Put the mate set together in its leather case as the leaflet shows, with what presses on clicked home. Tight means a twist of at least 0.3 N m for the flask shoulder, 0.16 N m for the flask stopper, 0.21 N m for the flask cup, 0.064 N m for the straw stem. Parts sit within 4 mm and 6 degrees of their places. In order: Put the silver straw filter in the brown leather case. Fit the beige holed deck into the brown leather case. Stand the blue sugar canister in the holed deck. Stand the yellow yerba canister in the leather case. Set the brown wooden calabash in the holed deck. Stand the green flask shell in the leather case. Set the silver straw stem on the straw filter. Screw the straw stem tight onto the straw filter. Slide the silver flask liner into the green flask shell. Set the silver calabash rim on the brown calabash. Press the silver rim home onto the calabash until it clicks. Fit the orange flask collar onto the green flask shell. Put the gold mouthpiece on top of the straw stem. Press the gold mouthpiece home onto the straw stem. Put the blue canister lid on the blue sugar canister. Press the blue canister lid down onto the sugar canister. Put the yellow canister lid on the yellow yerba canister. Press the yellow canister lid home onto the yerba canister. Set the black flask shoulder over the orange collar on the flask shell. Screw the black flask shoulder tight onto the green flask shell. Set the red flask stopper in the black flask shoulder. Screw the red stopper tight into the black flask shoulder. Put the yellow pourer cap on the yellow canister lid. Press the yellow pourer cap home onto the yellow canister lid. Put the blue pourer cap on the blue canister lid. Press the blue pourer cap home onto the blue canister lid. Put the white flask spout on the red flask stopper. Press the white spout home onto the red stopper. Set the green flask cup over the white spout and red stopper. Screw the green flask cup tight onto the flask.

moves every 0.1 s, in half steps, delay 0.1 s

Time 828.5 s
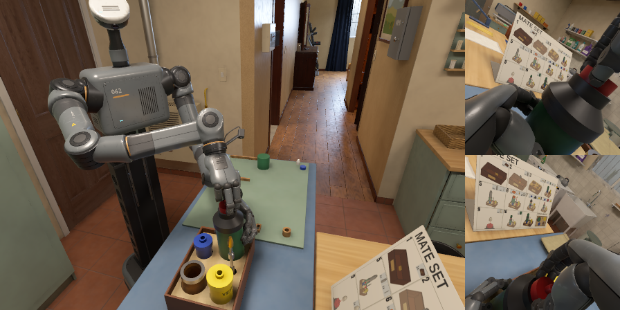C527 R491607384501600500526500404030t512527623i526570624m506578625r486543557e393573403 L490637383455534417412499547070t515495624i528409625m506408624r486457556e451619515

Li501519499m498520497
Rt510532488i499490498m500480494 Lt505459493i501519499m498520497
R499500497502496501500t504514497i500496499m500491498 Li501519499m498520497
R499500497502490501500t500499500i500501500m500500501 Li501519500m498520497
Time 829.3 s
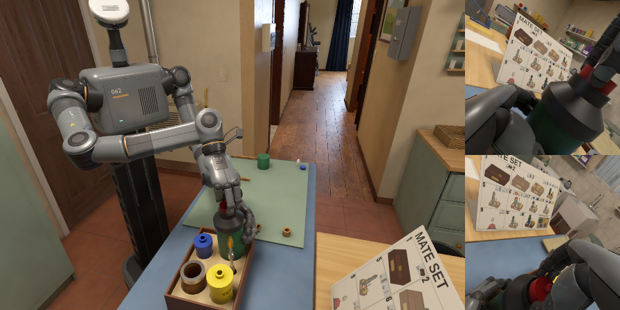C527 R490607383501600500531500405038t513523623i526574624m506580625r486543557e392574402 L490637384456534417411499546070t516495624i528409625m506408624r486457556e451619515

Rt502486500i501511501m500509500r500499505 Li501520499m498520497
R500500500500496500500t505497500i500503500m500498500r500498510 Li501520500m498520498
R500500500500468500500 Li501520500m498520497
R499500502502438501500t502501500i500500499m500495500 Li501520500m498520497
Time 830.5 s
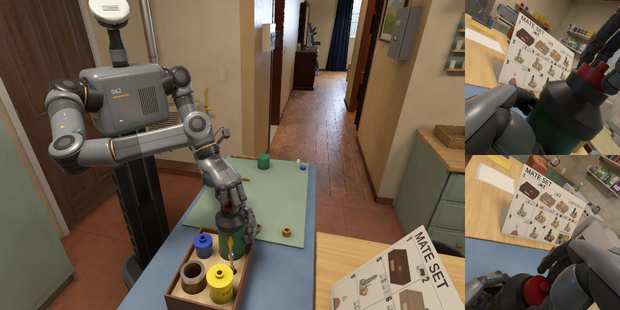C527 R490607383500600500552500415042t517518623i527580624m506573624r487541566e387574399 L490637384456534417411499546070t516495624i528408625m506408624r486457556e451619516

R503500503500556500500t503537488i498481497m500483494 Li501520500m498520497
R504498502t504532489m500483494r500500497 Li501520500m498520497
R501498498t507534488i499482496m500478493r500500497 Li501520500m498520497
R497498497500502500500r500500497 Li501520500m498520497
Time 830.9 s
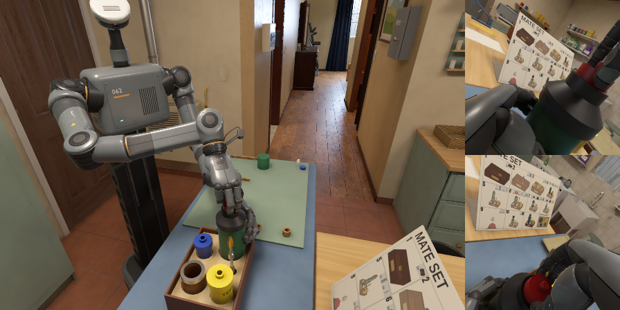C527 R490608383500600500531500405033t513524623i526574624m506572624r487541562e392574402 L491637384456534417411498546070t516495624i528408625m506408624r486457556e451619516

Rt509534487r500500497 Li501520500m498520497
Rt509535487r500500497 Li501520500m498520497
Li501520500m498520497
Rr500501498 Li501520500m498520497
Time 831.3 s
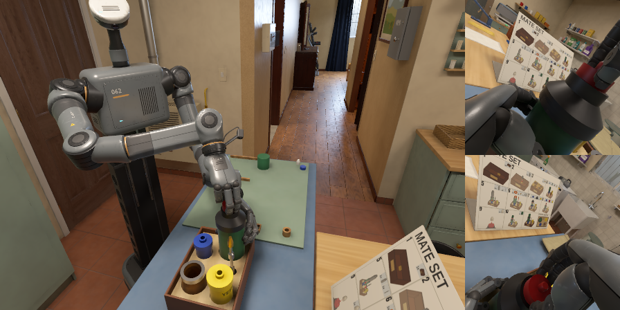C527 R490607383500600500530500405033t514523623i526574624m506571625r487541559e392574402 L491637384456534417411499546070t516495624i528408625m506408624r486457556e452619516

R500500500500510500500 Li501520500m498520497
R500500500500528500500 Li501520500m498520497
R502500501500536500500t510536486r500501499 Li501520500m498520497
R502500501500524500500 Li501520500m498520497
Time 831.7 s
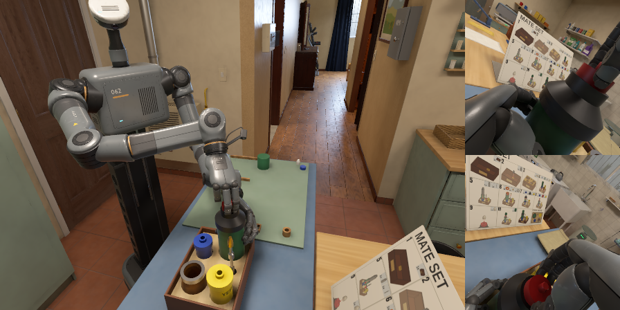C527 R490607383500600501515501401032t510523623i526573624m506572625r487542557e396573405 L490637384455534417412499547070t516495624i528408625m506408624r486457556e452619516

Rt514536486m500479491r500501499 Li501520500m498521497
Li501520500m498521497
Rt516536486 Li501520500m498521497
R500500500500502500500t511523494i499491498m500487496 L502500501t502475498i501512500m499513499
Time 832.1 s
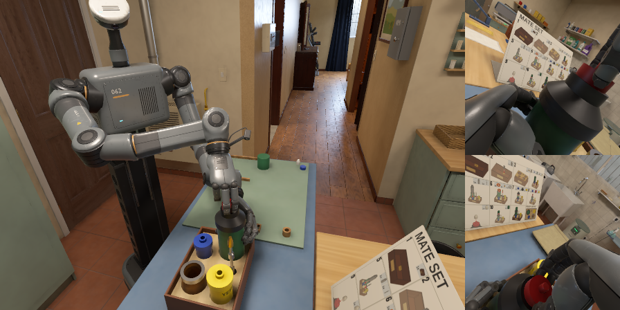C527 R490607383501600501513501401032t510523623i526572624m506571625r486543557e397573406 L490637384455534417412498547070t516495624i528408625m506408624r486457556e453619516

R500500500500498500500t502504500i500498500m500498500 L504496506499496497500t500496500i500502500m500502500
R500500500500494500500t499500500i500501500m500501500 L504494506t500501500i500499500m500499500
Rt499500500i500502500m500502500 Lt500501500i500499500m500499500
R498500499t500500499i500502500m500503500 L501496503t500501500i500498500m500498500
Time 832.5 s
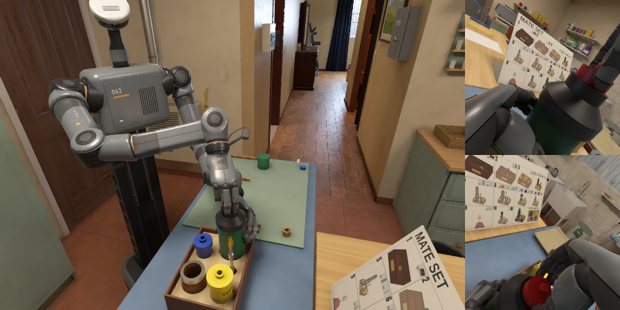C527 R490607383501600501517500401036t510520623i526574624m506573625r486543557e396574405 L491637385456534417411499546075t515498624i528406625m506406624r486457556e452619516

Rt500499499i500502500m500503500 Lt500501500i500498500m500498500
Rt502492500i501507500m500507500r500499503 L504500506t501509500i501493500m500494500r500501503
Rt505487500i501511500m500509499r500498506 L509500519t501513499i501489499m500489500r500501505
R500492500t505491501i501508500m500507500r500497507 L516500533t501512498m500490500r500500506
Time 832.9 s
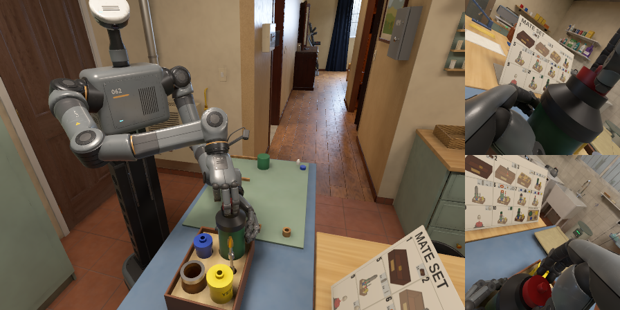C527 R490607383501600501516501401051t512513623i527581625m506580625r487542560e396574405 L492637387457534416411500546091t516506624i529398625m506399625r487458559e452619518

R500472500t504496501i500502500m500503500r500499505 L524500548r500501506
R500452504t503507500i499495500m500495500r500500505 L527498556t501503499r500501505
R498438514499498502500t502507500m500495500 L527500556m500499500
R495444535499486502500i500495500m500495500r500500502e494480489 L523494546
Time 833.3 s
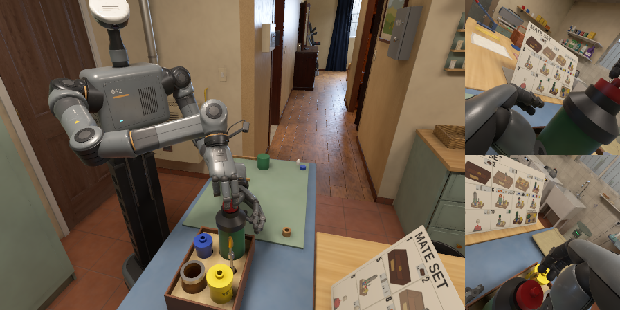C527 R490598384500600500517500401049t517514623i527581625m506579625r487540566e397570404 L498637398457534416411500546096t517513622i529394624m506393624r487459566e456620529

R488478569500458500500t500503500i500498500m500499500e468506479 L515476529r500500501
R483510596500436500500t501513498i499493499m500494498r500500498e451530478 L515458524506504496500
R478530611502428501500t500501500i500499500m500499500r500500499e451534482 L526440540520514485500
R481542610502430501500m500501500r500500501 L540432562534524474500
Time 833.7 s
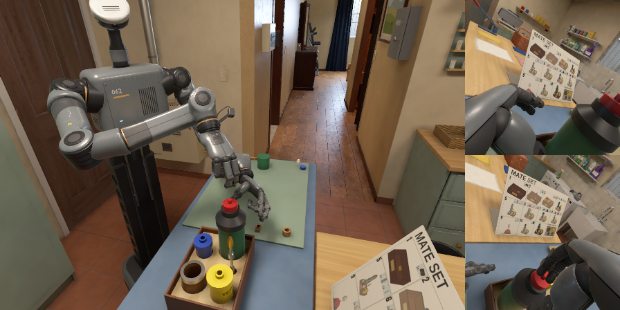C527 R487598403500600500555500417036t517523623i526575624m506575624r487540566e388574400 L502628406455542421413501550096t517513622i529394624m506393624r487459566e464617537

R487554591500438500500i500502501r500500501 L551436580543530469500
R493566565500454500500 L559440588546532466500
R496574538502478501500 L561440589547534464500
R496580518t500499500 L558440590545534463500
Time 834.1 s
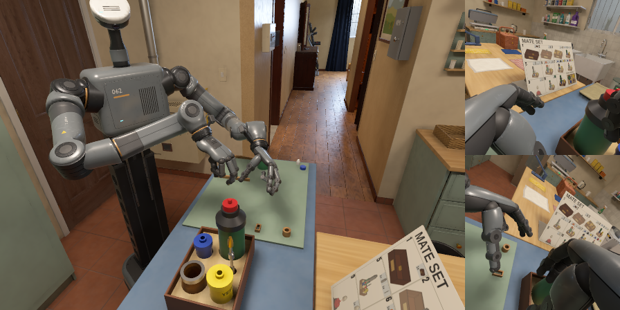C527 R485611419500600500580500440043t517517623i526577625m506577624r487540567e381581400 L515617425455575451428502569096t517513622i529394624m506393624r487459566e489596550

R496586509e486530511 L555442591540532456500
R498588505e487526509 L554444593535532452500
R498586504 L554448593533532451500
R499588502 L551456587530532454500
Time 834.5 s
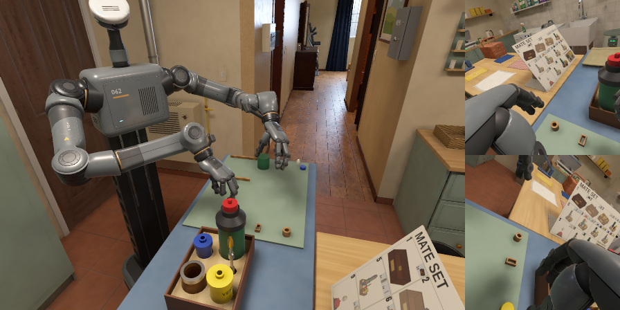C527 R484631420500600500580500440044t517517623i526577625m506577624r487540567e379588403 L527606447478596483447503585096t517513622i529394624m506393624r487459566e497577560

R500588500 L544476573527528460500
R500580500 L532496554523520469500
R500564500 L518514532511510485500
R499542497 L509520515503504497500
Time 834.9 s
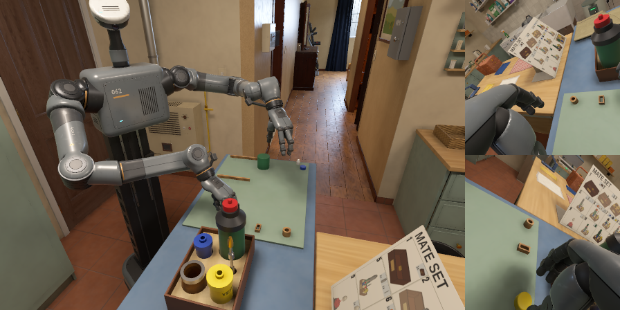C527 R485648420500600501580500440044t517517623i526577625m506577624r487540567e378594407 L535604460499600500461500592096t517513622i529394624m506393624r487459566e497568566

R500518500
R500504500
L500500500
hold
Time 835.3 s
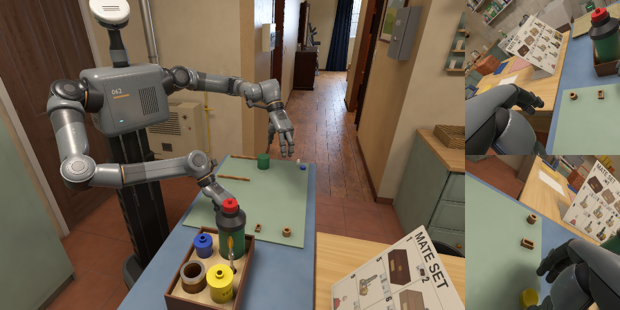C527 R485650420500600501580500440044t517517623i526577625m506577624r487540567e378595408 L536605460499600500462499592096t517513622i529394624m506393624r487459566e497569566

hold
hold
R500518500497498497500e495498506 Le497492501
R498536499494498493500e491504511
R498536499
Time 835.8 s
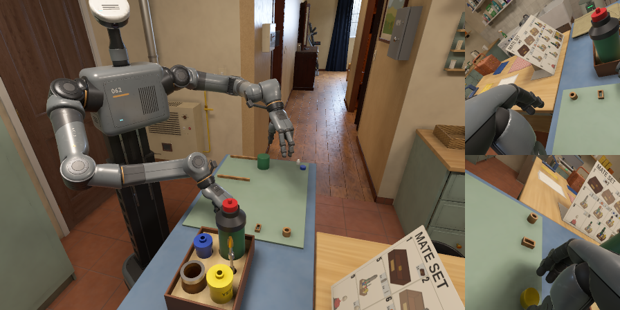C527 R485654420503600499580497440044t517517623i526577625m506577624r487540567e377595409 L536605460499600500462499592096t517513622i529394624m506393624r487459566e497567566

R498526499t500503500i500496499m500498500
R500518500t500505500i499494499m500496500
R500512500m500496500 L500500500
R500506500t500504500i500496500m500496500
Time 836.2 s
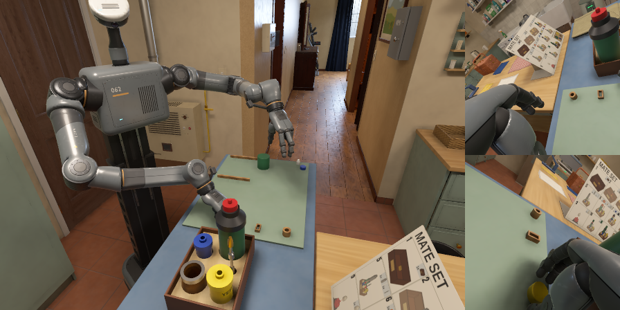C527 R485659420503600498580496440036t517520623i526572624m506574624r487540567e377597410 L536606460499600500462499592096t517513622i529394624m506393624r487459566e496568566

Rt500504500i500497500m500496500
Ri500497500m500496500
Rt500504500i500497500m500496500
Rt500505500i500497500m500496500
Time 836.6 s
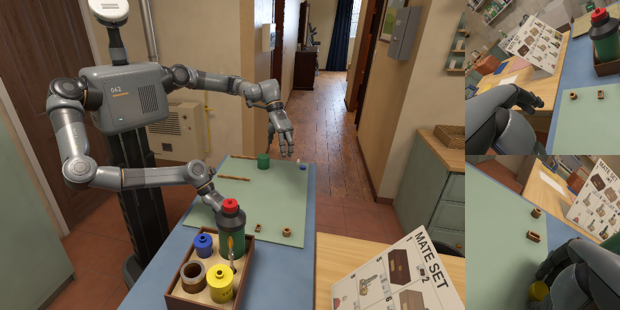C527 R484659420503600498580496440030t516522624i525568624m506569624r487540567e377597410 L536605460499600500462500592096t517513622i529394624m506393624r487459566e496568566

Ri500497500m500496500
Rt501505500i500497501m500496501
Rt501506500i500497501m500496501
Rt500501500i500495500m500501500
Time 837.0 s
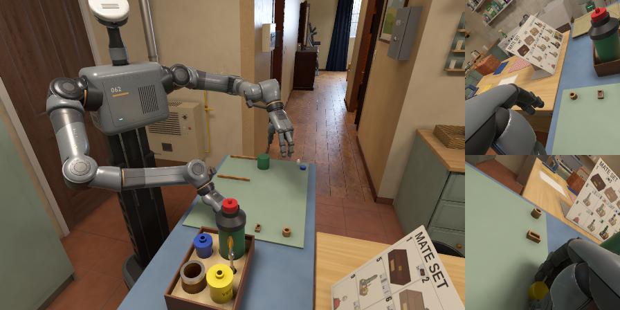C527 R484659420503600498580496440024t516524624i525565625m506565625r487540567e377597410 L536605460499600500462500592096t517513622i529394624m506393624r487459566e496568566

Rt501506499i500497499m500497499
Rt501514496i500495498m500494497r500500497
Rt502522494i499492497m500490496
Ri499491497r500500497
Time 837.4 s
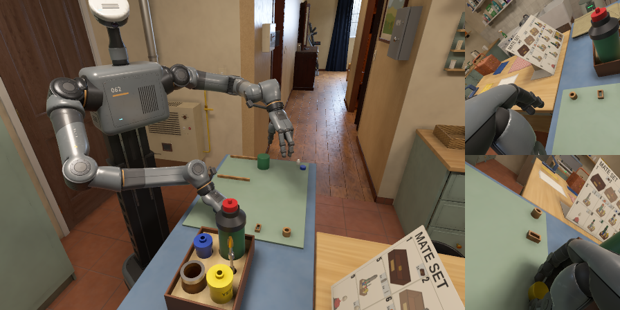C527 R485659420503600498580496440022t516526624i525564625m506564624r487540564e377597410 L536606460499600500462499592096t517513622i529394624m506393624r487459566e496568566

Rt502521494i499490497m500490496r500500497
Rr500500497
Rr500500497
Rr500500497
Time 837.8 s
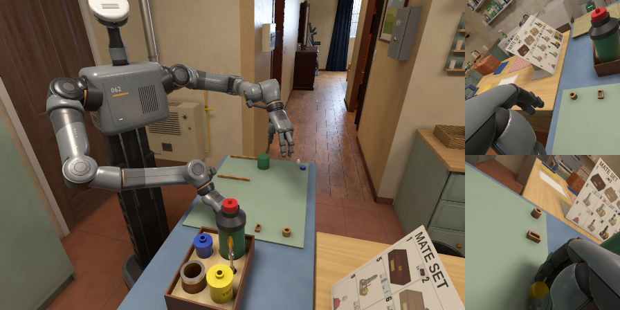C527 R485659420503600498580496440021t516526624i525564624m506564624r487540561e377597410 L536605460499600500462500592096t517513622i529394624m506393624r487459566e496568566

hold
Rr500501498
hold
hold
Rr500501498
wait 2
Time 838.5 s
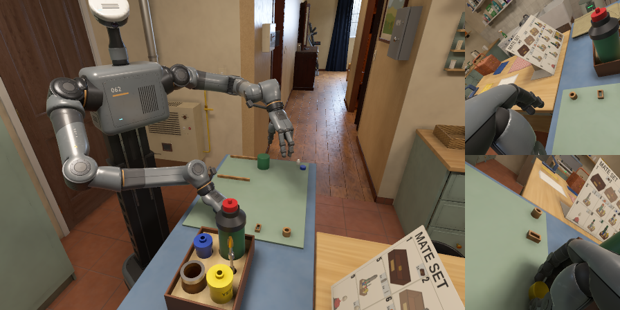C527 R484659420503600498580496440021t516526624i525564624m506564624r486542556e377597410 L536605460499600500462499592096t517513622i529394624m506393624r487459566e496568566

hold
R498480499
R498456499500498500500
R500430500
R498414499e500472476
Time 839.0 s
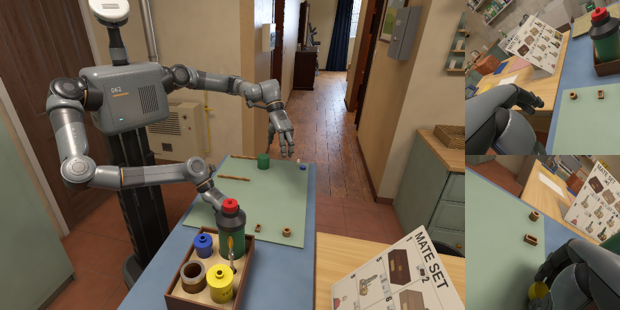C527 R484654420503600498581496441021t516526624i525564624m506564624r486542556e376596409 L536606460499600500462499592096t517513622i529394624m506393624r487459566e496568566

R500406500e504466476
R501406498e507468479
R500408496e509470480
R500410491e507468479
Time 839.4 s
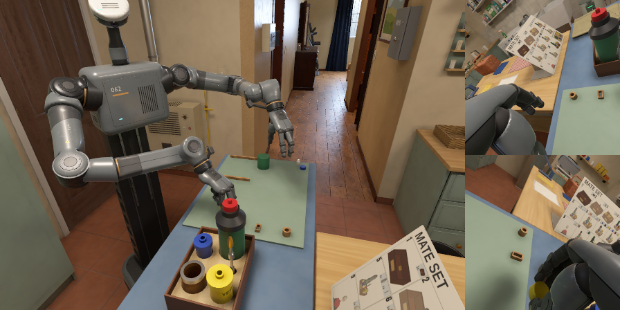C527 R484634420504600498581496441021t516526624i525564624m506564624r486542556e377589404 L536605460499600500462499592096t517513622i529394624m506393624r487459566e496567566

R499412482
R500414471
R499420458502494501500
R501424445502486501500
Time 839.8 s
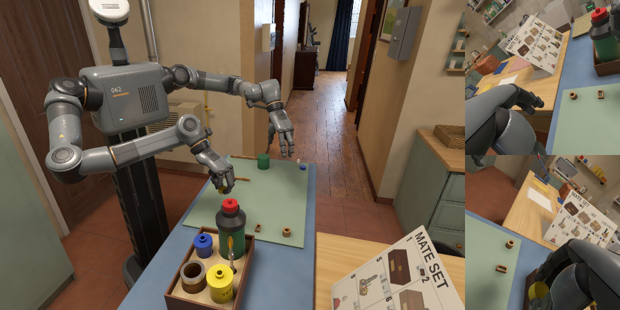C527 R484612415503600498581496442021t516526624i525564624m506564624r486542556e377580399 L536606460499600500462499592096t517513622i529394624m506393624r487459566e497568566

R500430428500480500500
R499436410500478500500
R499444396502478501500e477452474
R498452389502478501500
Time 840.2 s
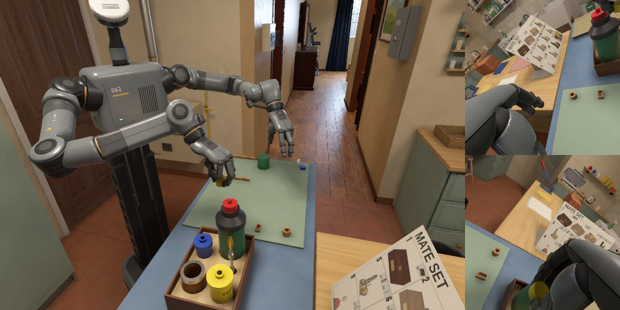C527 R484599400503600499588497453021t516526624i525564624m506564624r486542556e374574394 L536606460499600500462499592096t517513622i529394624m506393624r487459566e496568566

R499462385503476499500
R499474385501476498500
R499488385500476500500
R498502389500474500500
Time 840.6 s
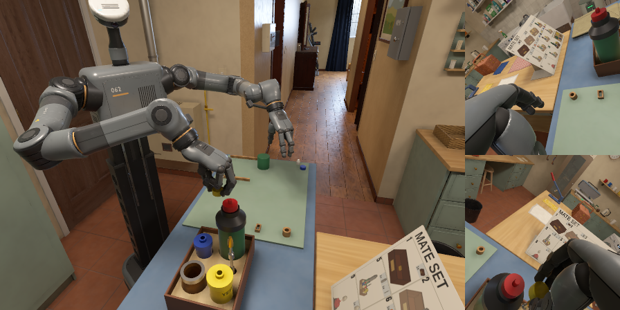C527 R484590372503600501596498472021t516526624i525564624m506564624r486542556e373563391 L536606460499600500462500592096t517513622i529394624m506393624r487459566e496568566

R500518408500476500500
R499536429500480500500
R499550449
R499560464
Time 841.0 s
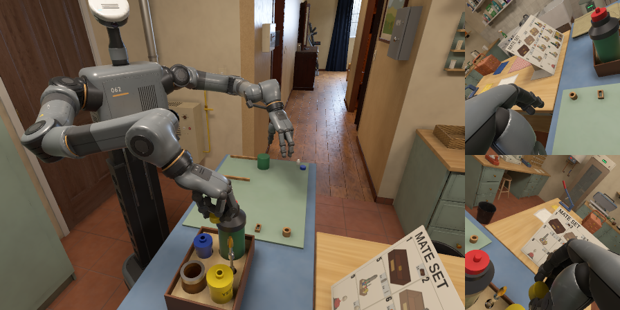C527 R484596353503600503599498488021t516526624i525564624m506564624r486542556e380562393 L536606460499600500462499592096t517513622i529394624m506393624r487459566e496568566

R499570478
R500576487
R499580493
R499580497
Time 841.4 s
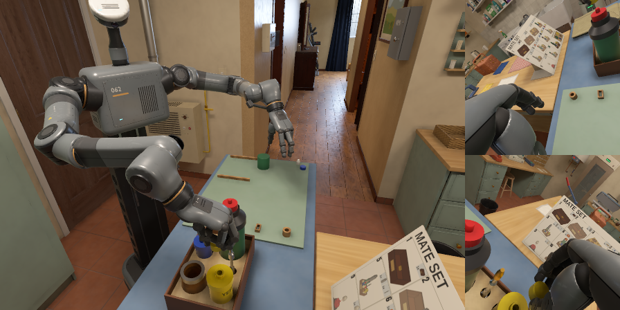C527 R484612348503600503599498488021t516526624i525564624m506564624r486542556e383567396 L536606460499600500462499592096t517513622i529394624m506393624r487459566e496568566

R500566500
R499548502
R499522502
R499506502500498500500
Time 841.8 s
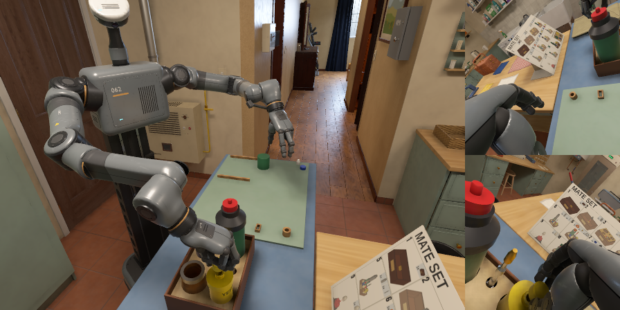C527 R484625348503600503599498488021t516526624i525564624m506564624r486542556e385571398 L536606460499600500462499592096t517513622i529394624m506393624r487459566e496568566

hold
hold
hold
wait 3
R500508500498500499500
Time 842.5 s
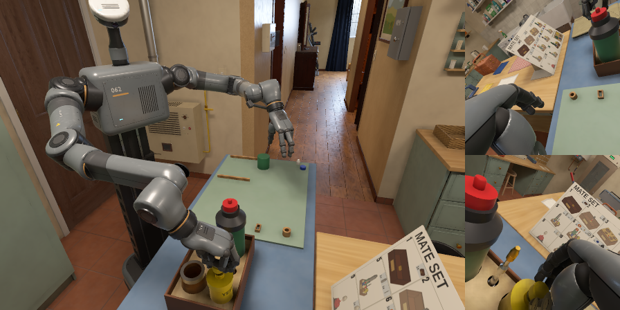C527 R484625348503600503599498489021t516526624i525564624m506564624r486542556e385571398 L536606460499600500462499592096t517513622i529394624m506393624r487459566e496568566

R500518500496500498500
R500522500
R500520500
R502518501
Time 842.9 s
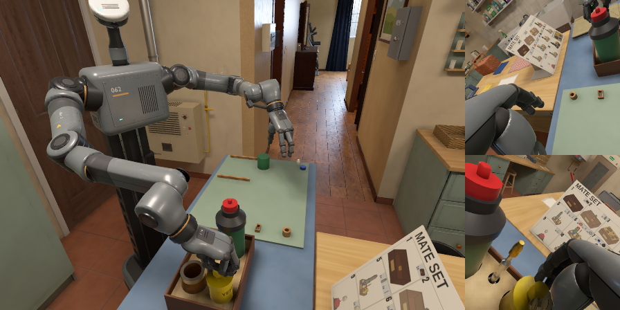C527 R484629348503600501599497489021t516526624i525564624m506564624r486542556e385573399 L536606460499600500462499592096t517513622i529394624m506393624r487459566e496568566

R501514503
hold
R498502499
hold
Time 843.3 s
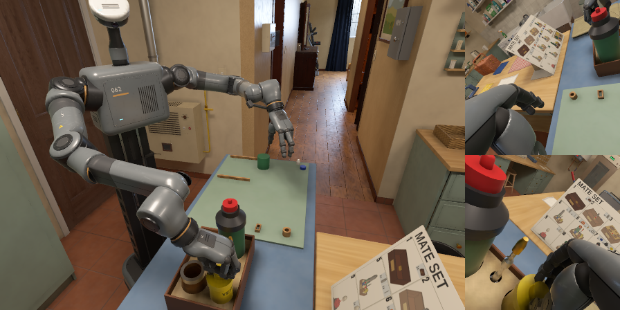C527 R484631348503600501599497489021t516526624i525564624m506564624r486542556e386573399 L536606460499600500462499592096t517513622i529394624m506393624r487459566e496568566

hold
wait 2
R500498500t503519495i499491498m500491497r500501500
R500496500t501508498i500496499m500496499
Rt500499500i500501500m500501500r500499500
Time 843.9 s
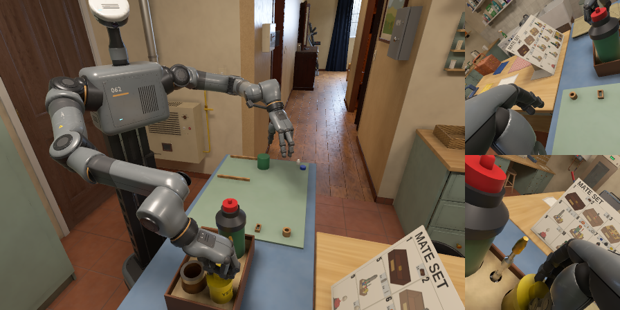C527 R484630348503600501599497489022t516526624i525564625m506565625r486543556e386573399 L536606460499600500462499592096t517513622i529394624m506393624r487459566e496568566

Rr500499500
Rt500499500i500502500m500502500
R500498500t500498500i500502500m500502500
R500490500499500497500t500496500i500504500m500504500e488494492
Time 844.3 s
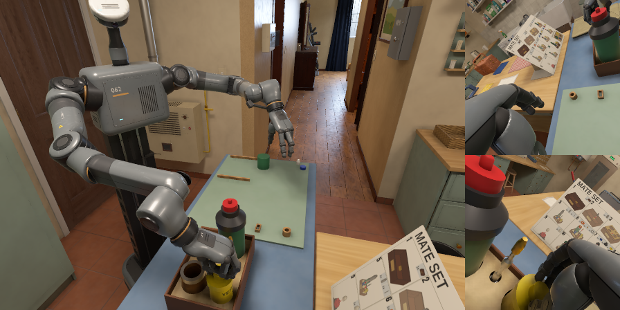C527 R484630348503600501599497489027t516524624i525567625m506567625r487542556e386573399 L536606460499600500462499592096t517513622i529394624m506393624r487459566e496568566

R500480500497500497500t501505500i500497500m500497500r500498511
R498478499497500497500t501507500i499495500m500494500
R498482499i499494500
R500490500499500497500t500505500i499494500m500494500
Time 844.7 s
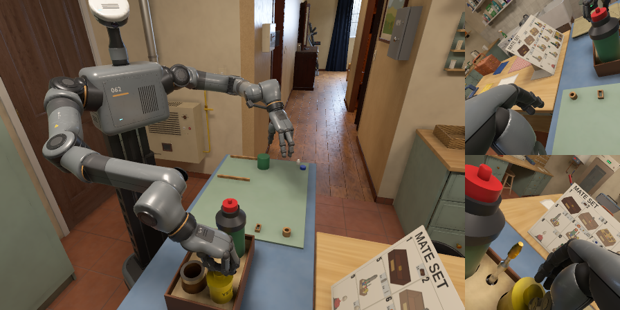C527 R484626348505600500599495489018t517528624i525563625m506563625r487540567e383572397 L536606460499600500462499592096t517513622i529394624m506393624r487459566e496568566

Rt500505500i499494500m500494500
R500502500t500505500i499494500m500494500
Rt500505500i499494500m500494500
Rt500505500i499494500m500494500
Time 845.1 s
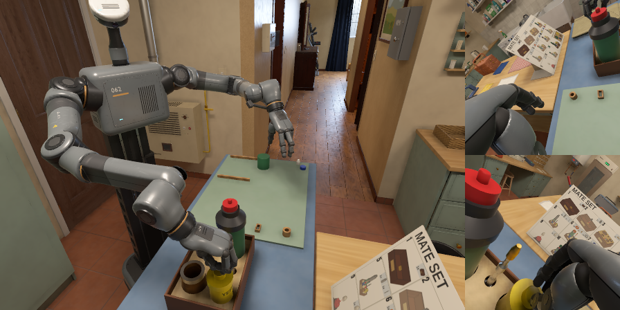C527 R484626348506600499599494489005t517534624i524556625m506556625r487540567e382572397 L536606460499600500462499592096t517513622i529394624m506393624r487459566e496568566

Rt500505500
R500502500t500505500i500497499m500497499
Rt500505499
Rt501509497i500495498m500495498r500500499
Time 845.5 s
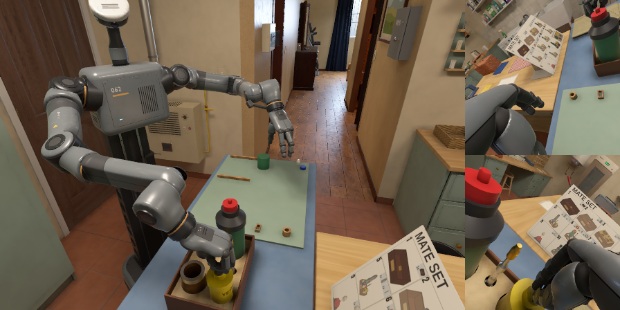C527 R484626348506600499599494489000t517539624i524552625m506551624r487540567e382572397 L536606460499600500462499592096t517513622i529394624m506393624r487459566e496568566

Rt502518493i499490496m500491496r500500497
R497502501t502519492i499489495m500491495
Rt501510496i499493497m500496497r500500497
R500508500t501501499i500497499m500501500r500500497
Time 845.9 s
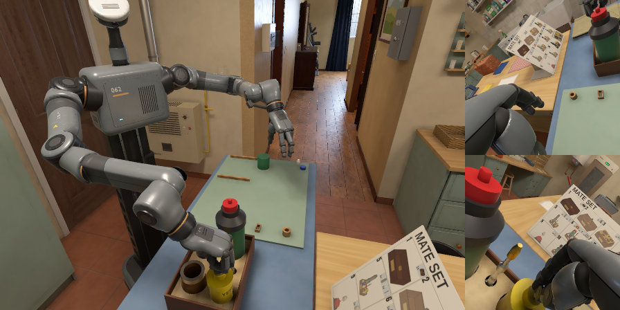C527 R484627348506600499599494489000t517542623i524551624m506548623r487540564e382573397 L536606460499600500462499592096t517513622i529394624m506393624r487459566e496568566

R500516500t500500499i500498500r500500497
R500528500r500500497
R498542499t501509496i499494497m500496498r500501498
R498552499501500503500t502519492i499489495m500492495
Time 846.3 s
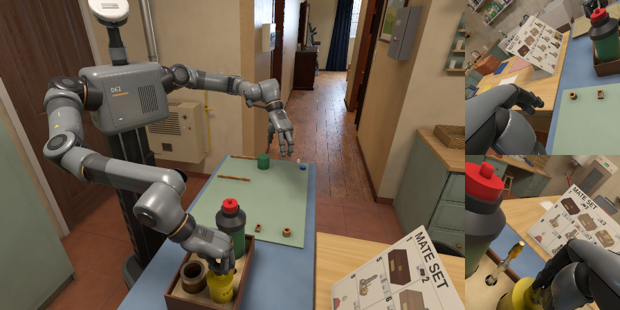C527 R484628348508600498599492489000t517541622i524552625m506549623r487540560e384573398 L535605461500600500462500592096t517513622i529394624m506393624r487459566e496568566

R498562499t503522491i499487494m500490495r500501498
R497562497t503522491i499486494m500491495
R496558498r500501498
R498542499r500501498 L509506489
